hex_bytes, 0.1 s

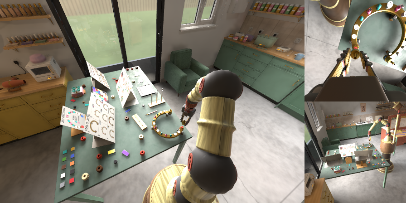R 271 799 538, -1 100 0, -75 -1 67, 32. Base. Camera 951, 0 72 70, 100 0 0

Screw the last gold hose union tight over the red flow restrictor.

80780284F800800800FF1800800800
